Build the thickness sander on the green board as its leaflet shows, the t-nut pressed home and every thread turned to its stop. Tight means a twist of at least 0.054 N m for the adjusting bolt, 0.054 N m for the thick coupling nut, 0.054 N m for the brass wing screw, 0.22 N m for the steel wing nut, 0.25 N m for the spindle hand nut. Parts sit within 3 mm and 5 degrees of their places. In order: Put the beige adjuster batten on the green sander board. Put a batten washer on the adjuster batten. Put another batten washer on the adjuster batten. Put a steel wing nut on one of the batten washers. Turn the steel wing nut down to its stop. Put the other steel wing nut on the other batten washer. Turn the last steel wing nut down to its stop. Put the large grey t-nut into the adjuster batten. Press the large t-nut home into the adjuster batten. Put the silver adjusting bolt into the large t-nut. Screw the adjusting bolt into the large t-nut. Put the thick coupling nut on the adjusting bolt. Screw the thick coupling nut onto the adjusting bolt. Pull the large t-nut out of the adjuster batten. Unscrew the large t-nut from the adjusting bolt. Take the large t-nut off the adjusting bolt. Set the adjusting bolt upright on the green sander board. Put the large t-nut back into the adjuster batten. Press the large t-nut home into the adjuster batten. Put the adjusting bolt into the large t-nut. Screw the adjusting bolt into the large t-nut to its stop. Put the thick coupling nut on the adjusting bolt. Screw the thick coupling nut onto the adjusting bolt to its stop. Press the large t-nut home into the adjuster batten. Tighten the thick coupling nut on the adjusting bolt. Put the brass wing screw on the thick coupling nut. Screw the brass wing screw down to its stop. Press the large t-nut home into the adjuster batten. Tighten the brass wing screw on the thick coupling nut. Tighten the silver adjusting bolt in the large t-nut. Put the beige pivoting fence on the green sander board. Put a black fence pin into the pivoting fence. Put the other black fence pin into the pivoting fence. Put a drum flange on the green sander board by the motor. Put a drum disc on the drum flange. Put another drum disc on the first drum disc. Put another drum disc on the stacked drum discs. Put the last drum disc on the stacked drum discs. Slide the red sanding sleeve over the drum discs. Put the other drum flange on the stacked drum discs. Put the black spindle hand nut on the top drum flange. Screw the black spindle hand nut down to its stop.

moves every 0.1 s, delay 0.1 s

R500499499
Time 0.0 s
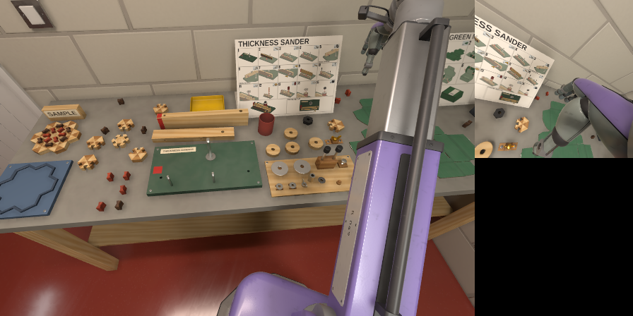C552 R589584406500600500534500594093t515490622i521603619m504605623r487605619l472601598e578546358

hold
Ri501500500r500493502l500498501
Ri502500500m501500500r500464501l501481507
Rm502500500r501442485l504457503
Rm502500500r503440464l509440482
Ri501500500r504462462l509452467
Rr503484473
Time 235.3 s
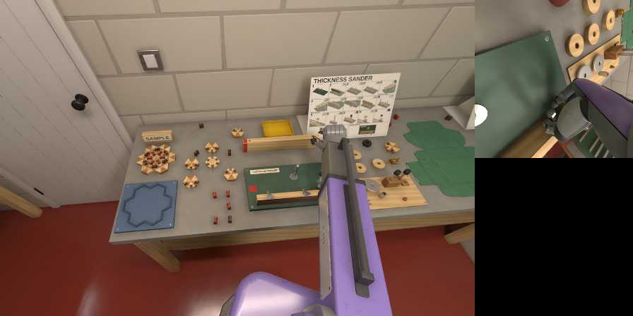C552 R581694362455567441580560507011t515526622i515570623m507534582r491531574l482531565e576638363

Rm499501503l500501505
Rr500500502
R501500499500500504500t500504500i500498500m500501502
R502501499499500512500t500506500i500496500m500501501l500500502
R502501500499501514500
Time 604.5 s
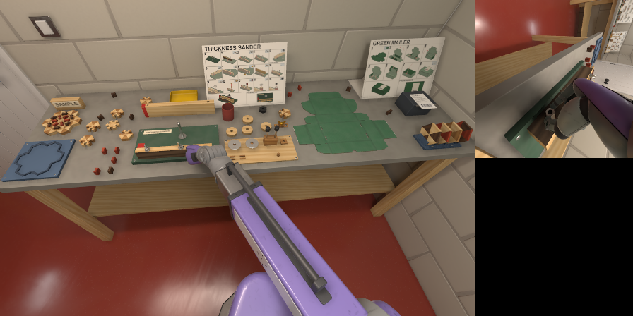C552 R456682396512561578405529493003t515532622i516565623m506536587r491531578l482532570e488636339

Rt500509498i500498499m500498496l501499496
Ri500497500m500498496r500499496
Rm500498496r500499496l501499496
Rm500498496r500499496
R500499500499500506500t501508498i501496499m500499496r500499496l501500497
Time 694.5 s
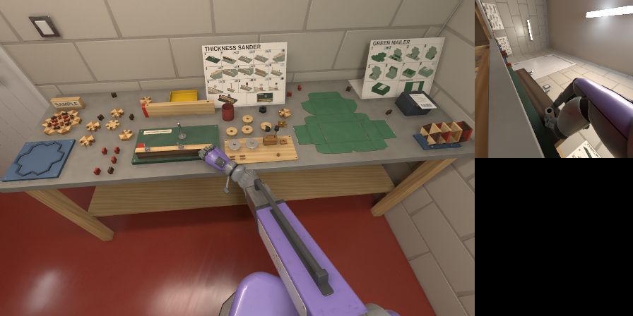C552 R457683396443540572439421495000t517535621i516560622m507533579r492529571l483531562e511671342

R500499494501499493500t502521491i504477492m500499496r500499496l500500496
R498497494502499479500i504477492m500499496r500499496
R496496495503500464500t504523490i505473490m500500496r500500496
R497496495504500457500t506526488i506470488
R497497496504500457500t507529485i506468486m500501498
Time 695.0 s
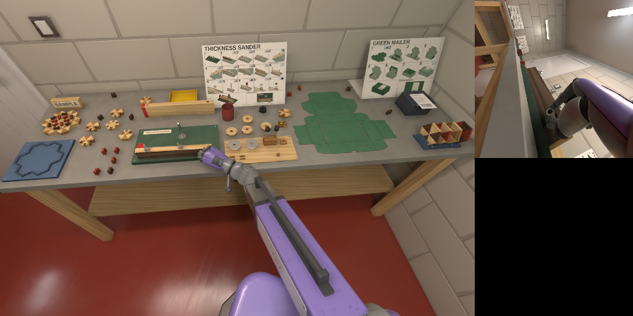C552 R457683395455552573420440493000t514535621i516561622m507531573r492528566l483531557e510661340

R497496496504499459500t507530484m500501498r500501498
R497496496504500460500t507529485
R497498496504500462500
R496499496503500461500
R496499496503500458500t508528486i506470487
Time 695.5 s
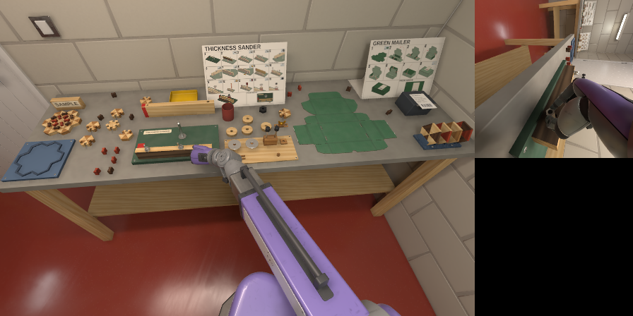C552 R456683395497564577401505491000t514535621i516561622m507533570r492529564l483531556e496641339

R496500497504500455500t508527486i506471488
R496501496505501452500
R496502496505501451500
R498501497505501455500
R499500497503501466500
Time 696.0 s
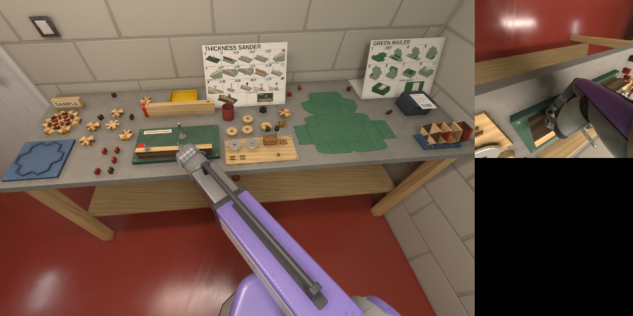C552 R456683395540543581433574494000t516534621i516560622m507533570r492529564l483531556e468635338

R500499496502501481500
hold
hold
R501499497
hold
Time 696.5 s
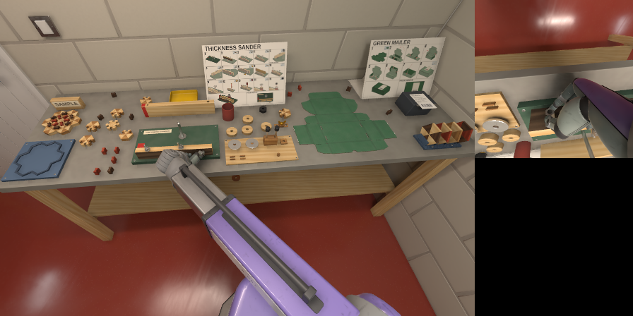C552 R456683394552526582459591496000t516535621i516560622m507533570r492529564l483531556e456639338

hold
R501499498t506525489i505476491
R500499500t503511496i502489497r500500499
Rt500499500i500501500r500500501
R501498499500500503500r499500500
R502497499498500520500r500500499
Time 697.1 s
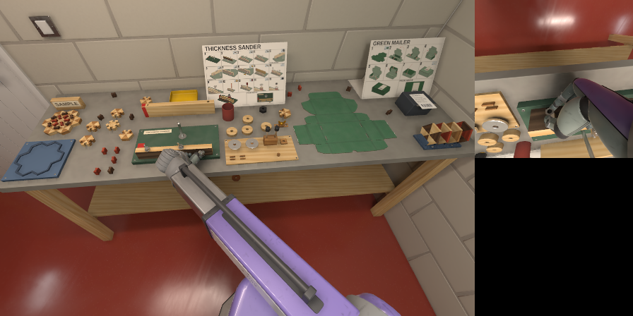C552 R456683395552526581459591497000t516534622i516562622m507533570r492529565l483531556e455639339

R504496500496500538500t500499500i500499500r500500499
R506495501495500549500t500498499i500501500
R506495501495500551500t500494500i499506501m500500503r500500502l500500502
R506495502496500549500i499507501m500500507r500500503l499500505
R507496502497500544500t500497501i500504501m500502511r499502509l499500510
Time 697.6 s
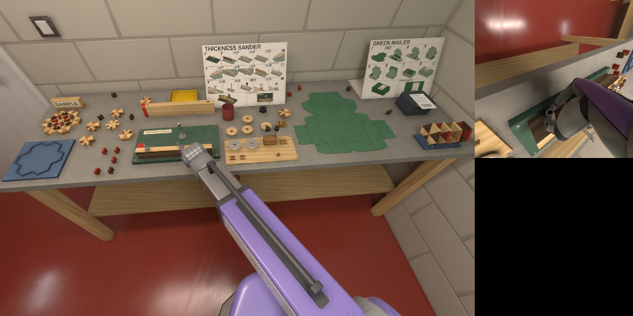C552 R456683395527556578415552492003t515530621i516564622m507533571r492529565l483531556e478634339

R507498502497500542500i500501500m500502507l500500506
R506499502497500540500m500501504r500501505l501500506
R506500502497500540500m499502507r500501503l500500505
R506500501497500541500r500501503
R506501501497500545500m500501503r499501503
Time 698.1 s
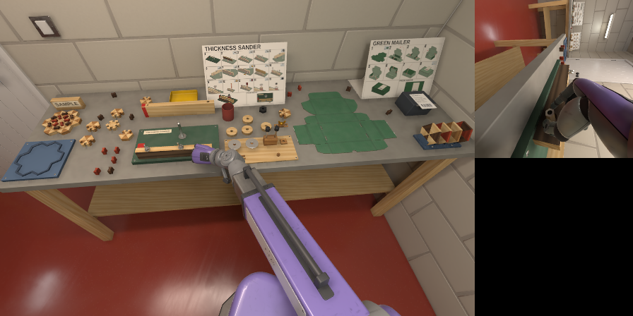C552 R456683395482564575402483492009t515527622i515568623m507534582r492530575l483531566e502646340

R506501502497500546500m500501502l500501502
R506501503497501542500r500500501
R505501502498501531500
R503501501500501516500l500501501
R501500500501500505500t499499500
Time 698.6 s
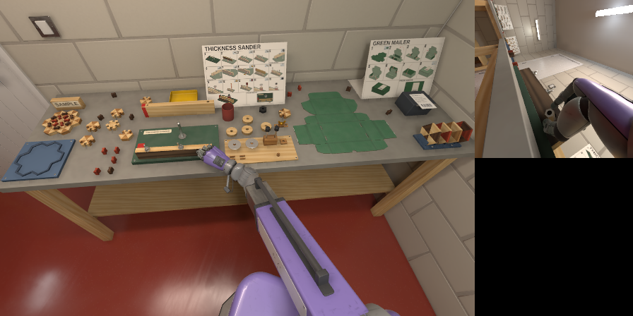C552 R457682396445543572435424495009t515528622i515568623m506536587r491531578l482531570e511669342

R500500500
hold
Rt499501500i500497500
R500500501500500501500t500504500i501494499
R500500502
Rt499504500
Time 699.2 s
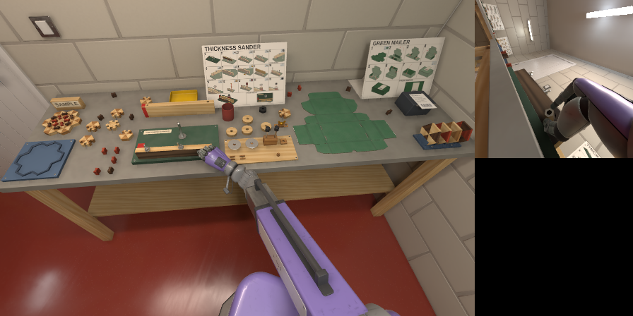C552 R457683396443540572439421495007t515529622i515565623m506536587r491531578l482532570e512671342

R501499501500500500500t499504500i500498500
Rt499500500i499500500
Rt500513495i501492498m500499498r500499497l501500499
R500499501t501525488i503479492m500498496r500499496l501499497
Rt502529486i505475490m500498496r500499496l502499496
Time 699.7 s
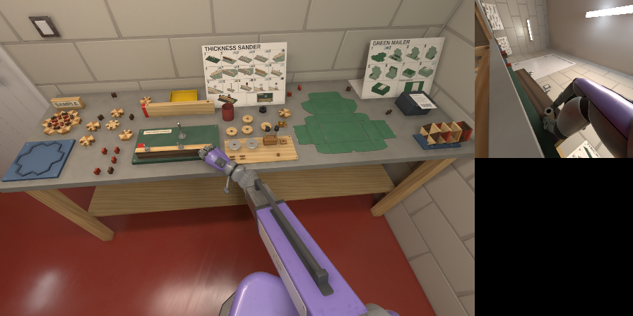C552 R457683396443540572439421495002t517532622i516562622m506536587r491531578l482532570e512671342

Rt501518492i503482494m501498496r500499496l502499496
Rt500512496i502487497m501498496r500499496l502500496
R501499498t501514495i503485496m500498496r500499496l501499496
R501499496t500512496i502486496m500499496r500499496l501499496
R501499495500500498500t501510497i502488497m500499496r500499496l501499496
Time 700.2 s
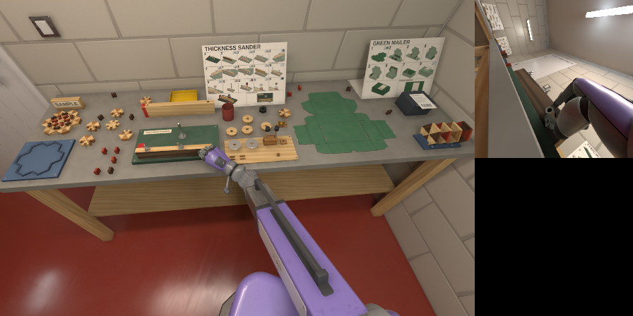C552 R457683396443540572439421495000t516535620i516562622m507533580r492529572l484531563e512671342

R500498494501500493500t502513495i502487496m500499496r500499496
R498497495502499479500t504517493i503483495m500499496r500499496
R497497495503499464500t505521491i503480493m500499496r500499496l500501499
R497496496504499456500t506524489i504476491r500500496
R497497496504500456500t507526487i505473489m500500497l500501499
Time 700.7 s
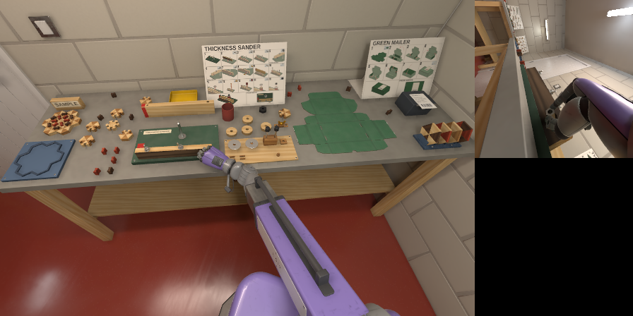C552 R457683395455552573421440493000t514535621i516561622m507532574r492528568l484530558e510662340

R497496497504500459500t508529484i506470487
R497496497504500461500m500501498r500500497
R497498497504500462500t507531484i506467486m500501498
R496499496504500461500t507531484r500501498
R496500496504500459500
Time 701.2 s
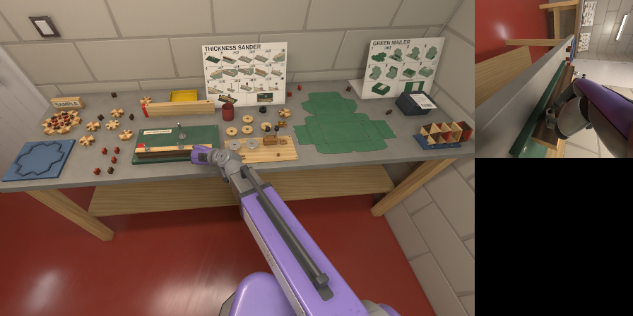C552 R456683395497564577401506491000t515536620i516561622m507532571r492528565l483531557e496640339

R496501497504501455500
R496501497504501452500t508530484i506470487r499500498
R496501497505501451500t508528486i505472489
R497501497504501455500
R499501497504501465500
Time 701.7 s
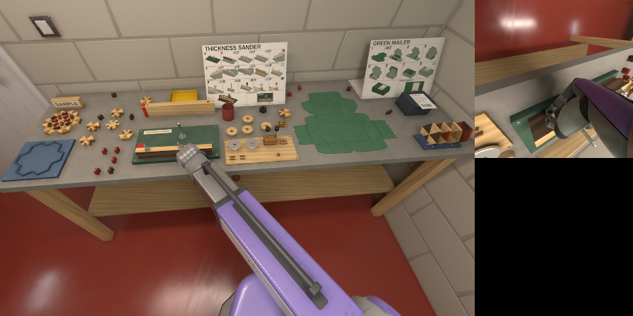C552 R456683394540544581432573493000t516535621i516561622m507533570r492529564l483531557e468635338

R500500497502501480500
hold
Rt506527487i505472489
hold
Rt506526487i505473489
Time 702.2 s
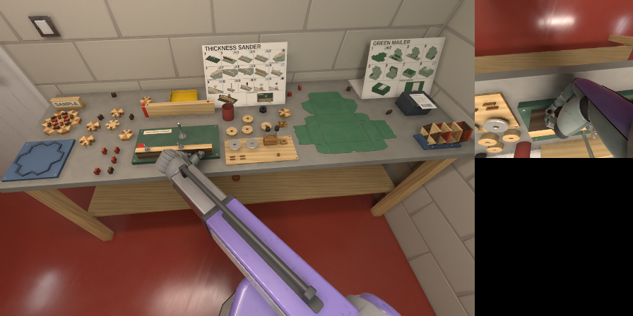C552 R456683394552526581459591496000t516535621i516561622m507533570r492529564l483531557e455639338

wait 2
Rt507530484i506469487
Rt506527487i505473489
R501499498t503512496i502488497r500500499
R501499499t500499500i500501500r500500501l501500500
R500499500r500500499l500500499
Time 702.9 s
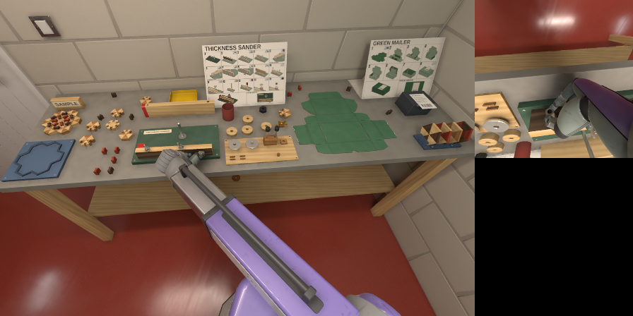C552 R456683394552526581459591496000t516535621i516561622m507533570r492529564l483531557e455639338

R500499500500500501500t500499500r500500499l499500500
R501497500499500516500i500500499r500500499l500500501
R504496500497500535500t500498500i500502500l500500501
R506495500495500549500t501494500i500507501m500500503r500500503l500500502
R506495501495500553500t500491500i499509501m500500507r500501505l500501505
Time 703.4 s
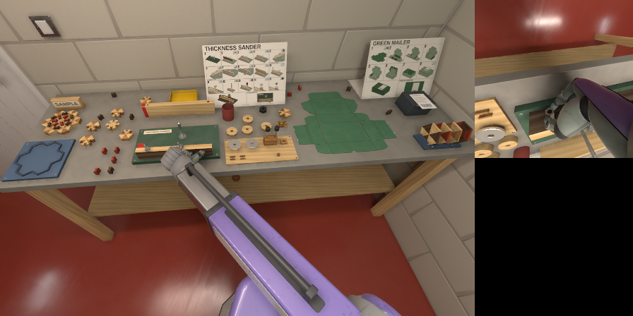C552 R456683395545538581441581495001t515532622i516564622m507533570r492528564l482531556e463636338

R506495502496500549500t499494500i499506501m500502511r500501505l500500506
R507496502497500544500t499497500m500502507r499502509l500501510
R507498502497500542500m500501504l500501506
R506498502497500540500i500498500m499501503r499502506l500502504
R506499502497500540500r500501503l500501502
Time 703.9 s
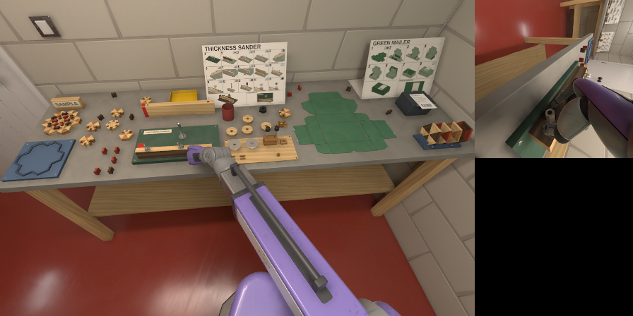C552 R456683395502564576401513492013t515525622i515572623m507534580r491530575l482531566e493639339

R506500502497500542500m500501503l500501502
R506501502497500544500m500501503l500500504
R506501502497500545500m500501503l500500503
R506501502497500542500m500501503l500500501
R505501501498500534500l500500501
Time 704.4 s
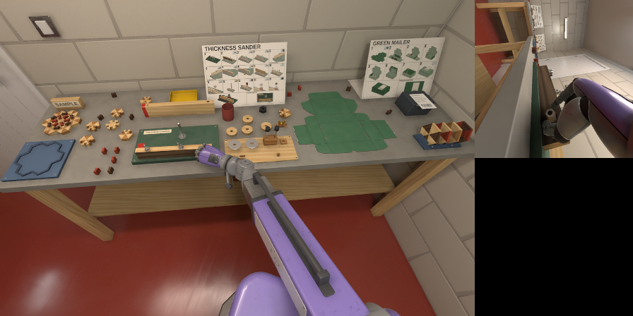C552 R457683395458554572417444493013t515525622i515570623m506535585r491531578l482532570e510659341

R504501501499501520500
hold
Rt501498501
hold
Ri500496500
Rt501502501i501493499
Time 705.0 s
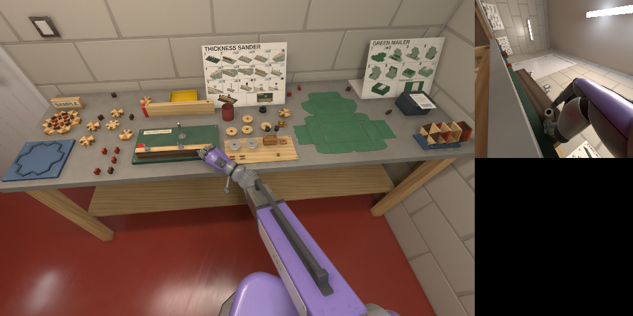C552 R457682396443540572438421496011t514527621i515570623m506536587r491531578l482532570e512671342

R500500502500500501500t501506500i501493499
Rt500509500
R500500501t499504500i500497499
Rt498503500i500496499
Rt499508497m500500499r500500499l501500499
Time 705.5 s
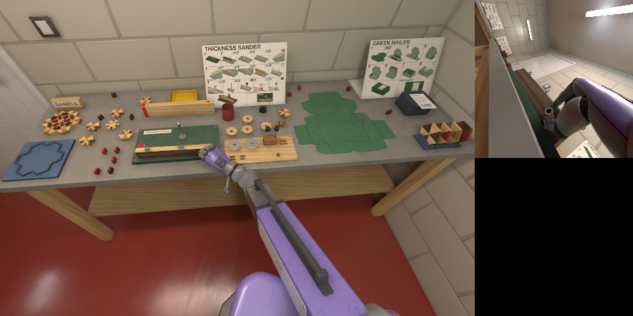C552 R457683396443540572439421496002t517532622i516562622m506536587r491531578l482532570e512671342

Rt502522490i503484495m500499496r500499496l501499497
Rt503533482i505471488m500498496l502499496
Rt502526488i504475491m500498496r500499496l502499496
Rt501515494i502483495m500498496r500499496l502500496
R501499498t500509497i500487497m500498496r500499496l501499496
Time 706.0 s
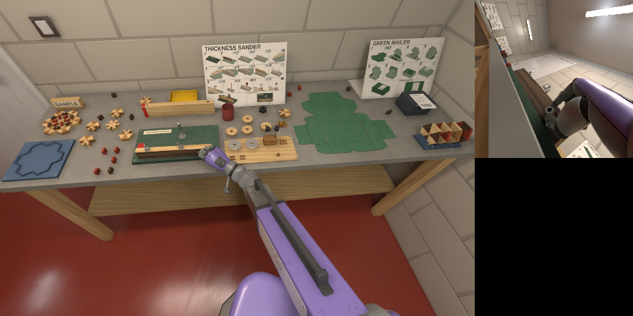C552 R457683396443540572439421496000t516537620i518562622m507534582r492530575l483531566e511671342

R500499497501499499500i500487496m500499496r500499496l501499496
R501499495501499498500t501510496m500499496r500499496l501499496
R501498494501500495500t503516495i503483495m500499496r500499496
R499497494501500482500t503521493i503481494m500499496r500499496l500500498
R497497495503500467500t505524490i504477492m500499496r500499496
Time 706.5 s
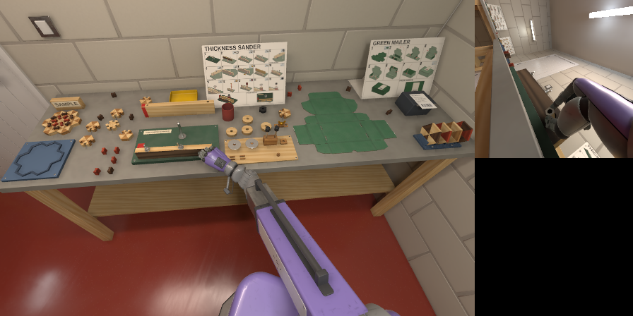C552 R457683395445542572435424495000t514535621i516562622m507532576r492529569l484530560e512670341

R496496496504499458500t506527487i505473490m500500496r500500496l500501499
R496496496504499456500t508530485i505469487l500501499
R496496496504500458500t509533482i505466485m500501498r500500497l500501499
R497496497504500461500t509535480i507465484m500501498r500500497
R497497497504500462500
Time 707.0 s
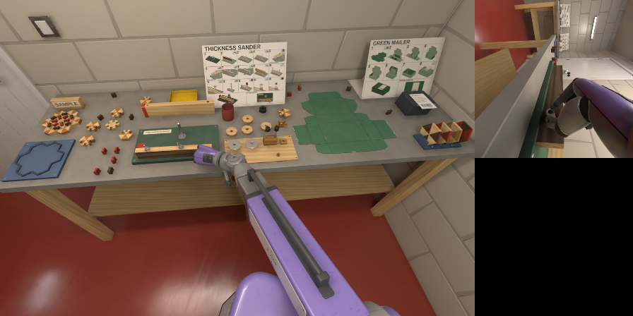C552 R457683394483564575402484491000t514536622i516561622m507532571r492528565l483531557e504648339

R496499497503500461500i507466484
R496500496504500459500t509533482i507468486
R496500497504500456500t509532483i506469487
R496501497504501453500t508531483i505471488
R496502497505501450500t507530484i505472489
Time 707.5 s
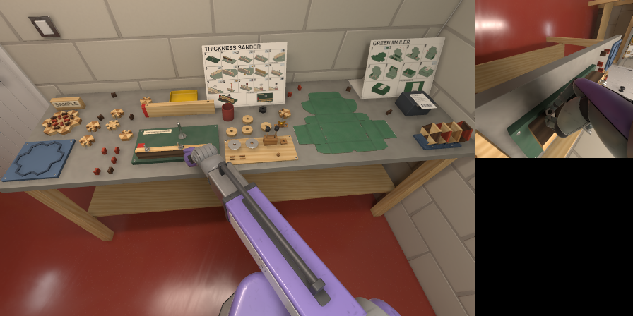C552 R456683394525556579415551491000t515535622i516561622m507533570r492528564l483531557e482635338

R497501497505501454500t507529486i505473490
R498501497504501462500
R500500497502501478500t506527487i505475491
R500499497501501491500t505524489i504478493
Rt505522490i503481494
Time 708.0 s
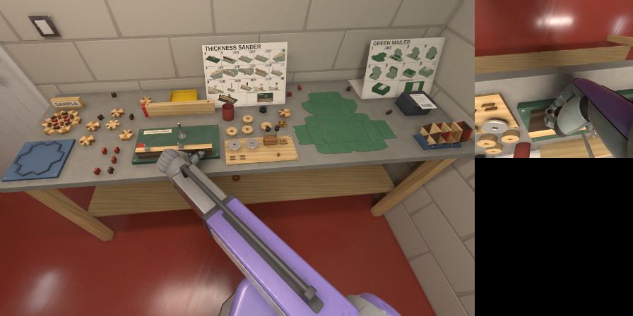C552 R456683394551527581459591496000t516535622i516561622m507533570r492528564l483531557e456638338

Rt505520491i503483495
Rt505520492i501484495
Rt505519492i502486496
hold
R501499498t506519492
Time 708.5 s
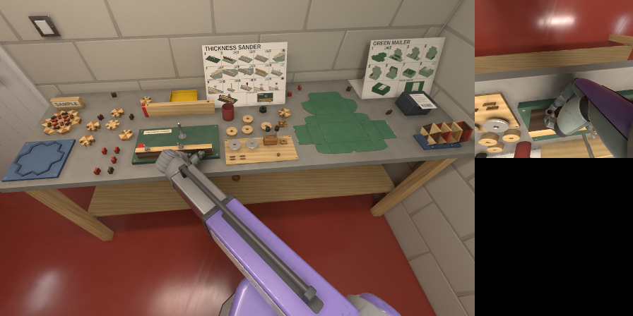C552 R456683394552526581459591496000t516535622i516561622m507533570r492528564l483531557e455639338

Ri502485496
Rt503510497i501493498r500500499
R501499499t499500500i500501500r500500499
Rt500499500r499500500
Rt500499500r499500500
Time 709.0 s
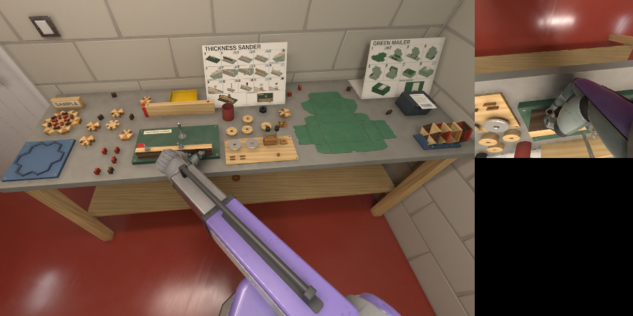C552 R456683394552526581459591497000t516534623i516563622m507533570r492528564l483531557e455639338

R501498500499500512500t500499500i500499500r500500499
R503496500497500532500t500499499i500501500r501500500
R505495501495500546500t500494499i499505500m500500502r500500501l500500501
R506495501495500552500t500493499i499506500m500500506r500500505l500500506
R506495502496500550500t499495500m500500509r499502509l500500505
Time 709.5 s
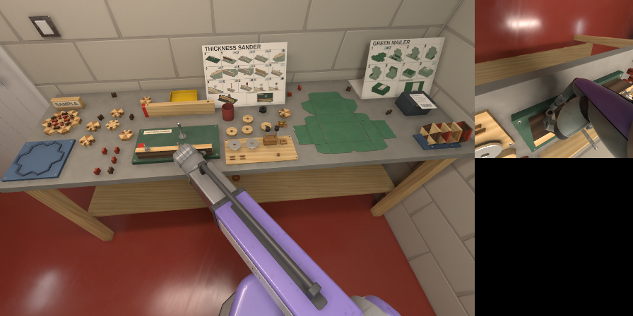C552 R456683394535550579424565493005t516529622i515566623m507533571r492528566l483531557e469634338

R507496502497500545500t499499500i500501500m500501507l500501509
R507497502497500542500r499502507l500501507
R507498502497500540500m500501503l499501507
R506499502497500540500m500501503r500501503l500500504
R505500502497500541500m500501503l500501502
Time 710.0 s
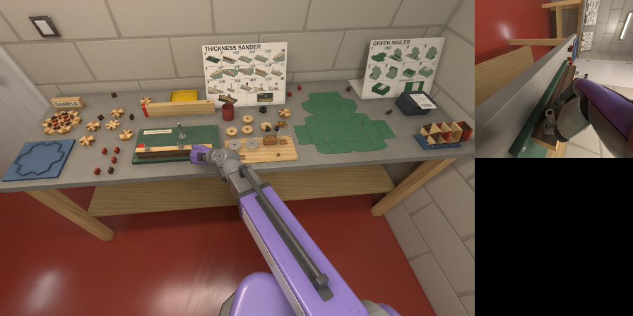C552 R456682395491565575400495492009t515527622i515568623m507534580r491531577l482532568e497641339

R506501502497500544500m500501503l500501502
R506501502497500546500m500501503
R506501502497500543500m499501503
R505501502498501537500m499501503
R504501501499501522500
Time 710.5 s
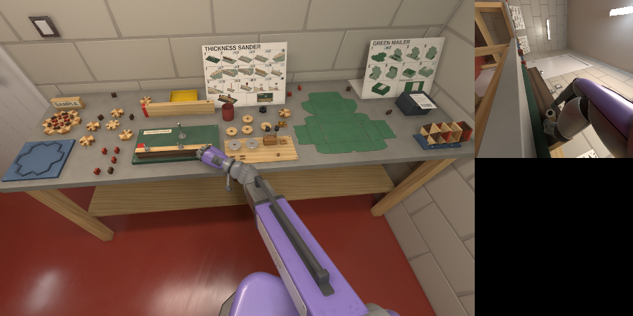C552 R457683395448547572429430494009t515527622i515568623m506535585r491531578l482532570e511663341

R502500501500500509500
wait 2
Ri500501500
Rt500502501i500498500
R500500501500501501500t500506500i501494499
Rt500504500i501491499
